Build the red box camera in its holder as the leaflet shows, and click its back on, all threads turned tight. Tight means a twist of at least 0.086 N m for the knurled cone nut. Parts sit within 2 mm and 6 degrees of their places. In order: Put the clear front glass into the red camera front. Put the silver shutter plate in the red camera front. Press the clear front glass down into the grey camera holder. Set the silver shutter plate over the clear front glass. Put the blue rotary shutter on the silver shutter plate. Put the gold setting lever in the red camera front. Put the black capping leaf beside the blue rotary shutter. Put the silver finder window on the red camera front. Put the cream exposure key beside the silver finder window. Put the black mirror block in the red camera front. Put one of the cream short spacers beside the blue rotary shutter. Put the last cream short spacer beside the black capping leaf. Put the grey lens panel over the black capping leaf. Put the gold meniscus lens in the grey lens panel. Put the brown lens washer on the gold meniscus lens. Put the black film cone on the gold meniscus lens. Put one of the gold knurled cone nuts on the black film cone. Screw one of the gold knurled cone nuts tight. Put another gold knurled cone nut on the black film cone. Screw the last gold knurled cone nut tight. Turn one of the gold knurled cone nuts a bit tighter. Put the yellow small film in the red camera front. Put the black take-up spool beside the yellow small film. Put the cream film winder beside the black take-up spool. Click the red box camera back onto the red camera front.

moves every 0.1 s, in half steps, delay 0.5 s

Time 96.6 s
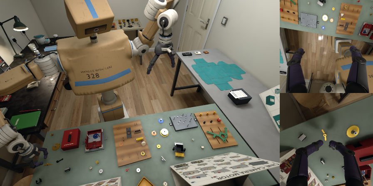C546 R355704316501600501518499598017t500483646i500516647e325602348 L526601397500600500408500461126t500575646i500426647e535537452

R504496502
R505496503
hold
hold
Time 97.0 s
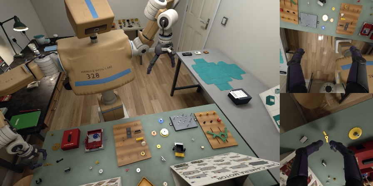C546 R355704316500600500518500598017t500483646i500516647e325603349 L526601397500600500408500461126t500575646i500426647e535537452

hold
R503516503
R503534503
R503542503
R501540502500500500500
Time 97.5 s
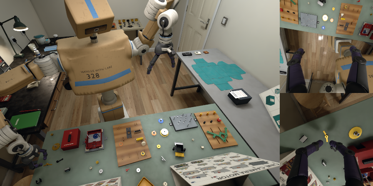C546 R355704316500600500518500598017t500483646i500516647e325603348 L526601397500600500408500461126t500575646i500426647e535537452

R500532503
R501522504
R501510504
hold
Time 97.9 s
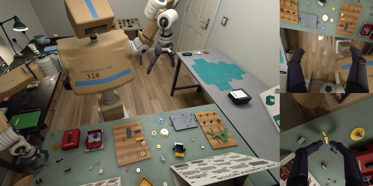C546 R355709316500600500518500598017t500483646i500516647e327604347 L526601397500600500408500461126t500575646i500426647e535537452

hold
hold
Rt500504500i500495500
hold
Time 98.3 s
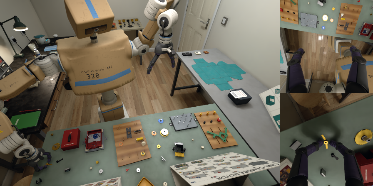C546 R355716316500600500518500598016t500483646i500516646e329608346 L526601397500600500408500461126t500575646i500426647e535537452

Rt500505500
Rt500505500i500495500
Rt500499500i500495500
Rt500502499i500495498
Rt500503498i500494497
Rt500506498i500494497
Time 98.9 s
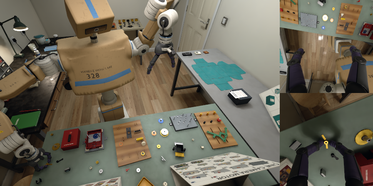C546 R356716316500600500518500598012t500486646i500514647e329609346 L526601397500600500408500461126t500575646i500426647e535537452

Rt500505499i500495498
R500498503
hold
Ri500494498
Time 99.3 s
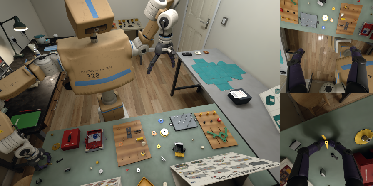C546 R356716316500600500518500598009t500487646i500512647e329608346 L526601397500600500408500461126t500575646i500426647e535537452

hold
R500496503
R500490503
R500480503
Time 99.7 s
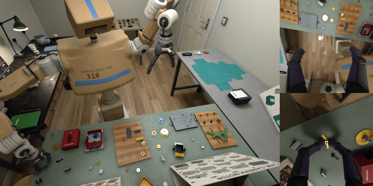C546 R356716316500600500518500598007t500488646i500512646e329609346 L526601397500600500408500461126t500575646i500426647e535537452

R501468504
R501462504
R501462502
R501470502
hold
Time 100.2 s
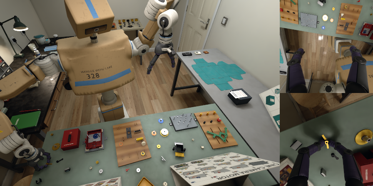C546 R355715316500600500518500598007t500488646i500512646e329608346 L526601397500600500408500461126t500575646i500426647e535537452

hold
hold
R509474508
R524452517
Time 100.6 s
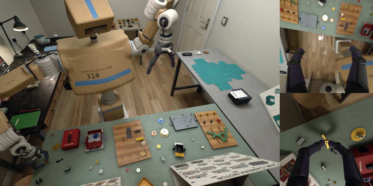C546 R355708316500600500518500598007t500488646i500512646e327605348 L526601397500600500408500461126t500575646i500426647e535537452

R549436532498498501500
R572438547498496501500
R591460557498496501500
R606484566498496501500
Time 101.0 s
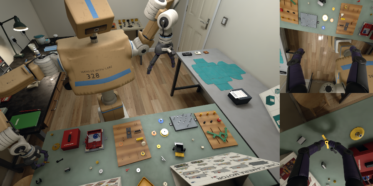C546 R356708316500600500518500598007t500488646i500512646e326605348 L526601397500600500408500461126t500575646i500426647e535537452

R611496569500494500500e578500454
R613498571499494498500e598500453
R608496569497496500500
R614496572497496500500
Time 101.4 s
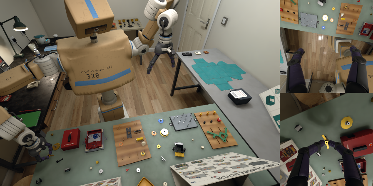C546 R367696323500600498517502599007t500488646i500512646e326600348 L526601397500600500408500461126t500575646i500426647e535537452

R611496569500494500500e639492474
R603502565500496500500e642492490
R573522548498498501500
R544544531499498498500
